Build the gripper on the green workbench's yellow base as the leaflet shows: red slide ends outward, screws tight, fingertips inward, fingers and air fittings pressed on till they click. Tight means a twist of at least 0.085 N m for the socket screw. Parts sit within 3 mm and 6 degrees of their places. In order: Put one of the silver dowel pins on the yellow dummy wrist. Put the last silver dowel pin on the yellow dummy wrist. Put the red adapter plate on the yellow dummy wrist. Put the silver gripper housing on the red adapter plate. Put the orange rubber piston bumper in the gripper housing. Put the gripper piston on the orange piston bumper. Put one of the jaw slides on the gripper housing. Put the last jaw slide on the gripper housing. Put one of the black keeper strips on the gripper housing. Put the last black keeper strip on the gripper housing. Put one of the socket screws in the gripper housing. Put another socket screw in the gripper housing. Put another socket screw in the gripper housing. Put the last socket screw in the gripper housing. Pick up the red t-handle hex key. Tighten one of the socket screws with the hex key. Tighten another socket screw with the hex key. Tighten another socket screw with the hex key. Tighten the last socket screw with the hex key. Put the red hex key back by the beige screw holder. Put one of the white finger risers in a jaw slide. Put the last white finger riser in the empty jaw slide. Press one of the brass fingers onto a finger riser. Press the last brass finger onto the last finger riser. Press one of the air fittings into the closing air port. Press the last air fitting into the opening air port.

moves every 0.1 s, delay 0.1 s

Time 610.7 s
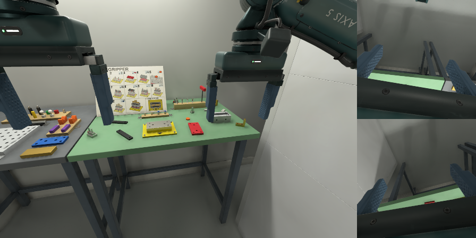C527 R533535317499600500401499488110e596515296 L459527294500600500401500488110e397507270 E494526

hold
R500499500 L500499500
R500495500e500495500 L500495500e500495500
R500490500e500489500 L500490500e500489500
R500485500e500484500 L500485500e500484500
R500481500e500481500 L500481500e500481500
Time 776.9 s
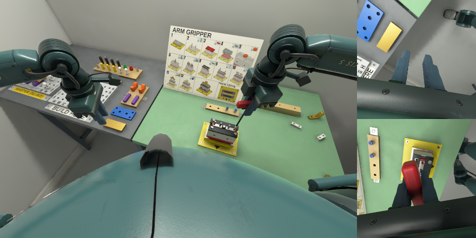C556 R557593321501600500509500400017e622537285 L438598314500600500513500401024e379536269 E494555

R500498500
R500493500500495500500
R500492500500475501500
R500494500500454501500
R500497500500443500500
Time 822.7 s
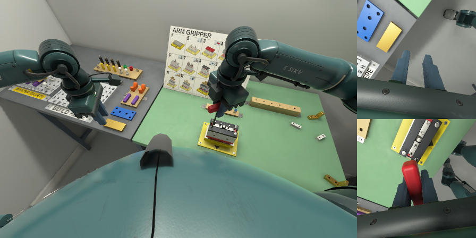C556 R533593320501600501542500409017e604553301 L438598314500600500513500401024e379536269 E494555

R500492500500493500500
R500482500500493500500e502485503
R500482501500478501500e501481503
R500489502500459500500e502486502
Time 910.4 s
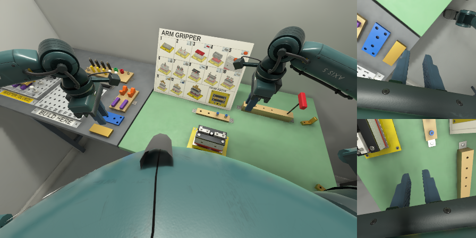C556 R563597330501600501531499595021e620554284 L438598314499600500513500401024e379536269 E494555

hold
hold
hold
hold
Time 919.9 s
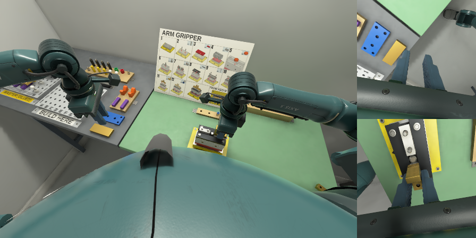C556 R539613311501600500531499595018e610566290 L438598314500600500513500401024e379536269 E494555

hold
hold
R501501500
R501498500
hold
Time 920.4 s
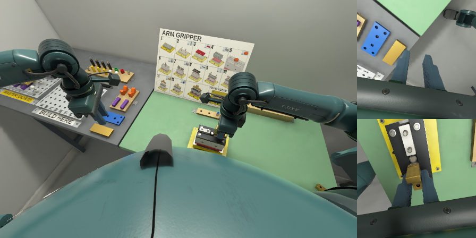C556 R539613311501600501531499595018e610566290 L438598314500600500513500401024e379536269 E494555

hold
R500498500
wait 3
R499500500500500500515
R499500500500500500507
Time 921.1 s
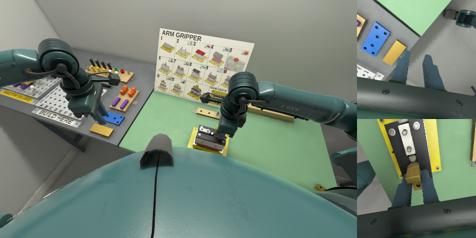C556 R539613311501600500531499595018e610566290 L438598314500600500513500401024e379536269 E494555

R500500500
hold
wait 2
R500494500
R500485500
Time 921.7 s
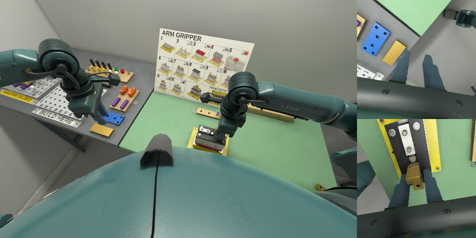C556 R539613311501600500531499595025e610566290 L438598314500600500513500401024e379536269 E494555

R500474500
R500467500
R500465500e500478511
R500469500e500477510
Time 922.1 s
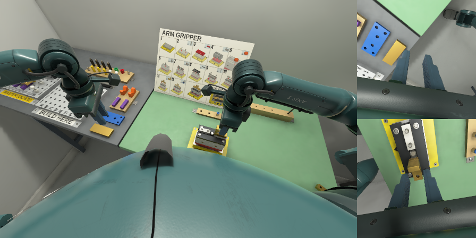C556 R539603311501600501531499595025e610562292 L438598314500600500513500401024e379536269 E494555

R500481500e500486506
hold
hold
hold
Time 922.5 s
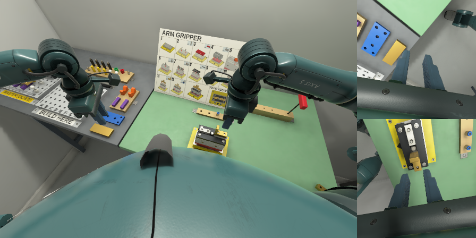C556 R539595311501600501531499595025e610556295 L438598314500600500513500401024e379536269 E494555

hold
B497504500
B492510500
B486517500
B480522500
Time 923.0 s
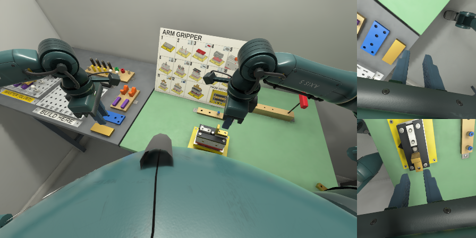C556 R539595310501600500531500595025e609556295 L437598314499600500513500401024e378536269 E494555

B476527500
B472532500
B470534500
B469535500
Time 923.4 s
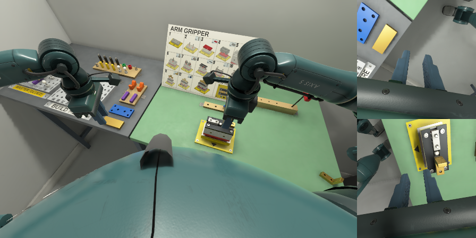C556 R539595311501600500531499595025e609556295 L438598314499600500513500401024e378536269 E494555

B470535500
B472534500
B474530500
B477526500
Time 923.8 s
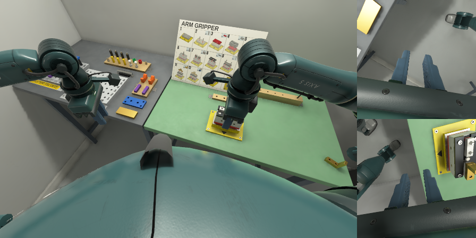C556 R539595311501600500531499595025e608556294 L438598314500600500513500401024e377536268 E494555

B482520499
B488514499
B494507500
hold
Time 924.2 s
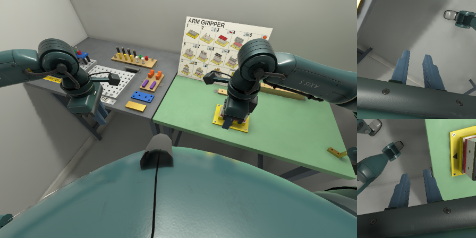C555 R539595311501600501531499595025e610556296 L438598314500600500513500401024e379536270 E494555

hold
hold
hold
hold
